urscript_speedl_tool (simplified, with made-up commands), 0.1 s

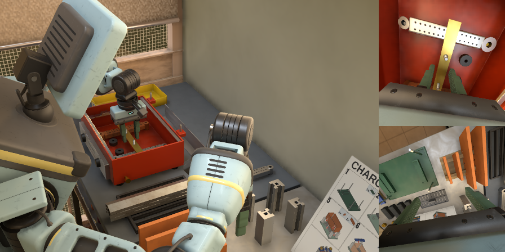R 88 701 776, 0 100 0, -37 0 93, 110. L -198 879 1350, 1 100 0, -89 1 -45, 35. Base. Camera 943, 0 53 85, 100 0 0

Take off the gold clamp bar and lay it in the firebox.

right: speedl(in_tool([0.000, 0.000, 0.000, 0.00, 0.00, 0.00]), a=5)
right: rq_move(0)
left: speedl(in_tool([-0.001, 0.001, -0.005, 0.00, 0.00, 0.00]), a=5)
left: rq_move(255)
set_base([0.000, 0.000, 0.00])
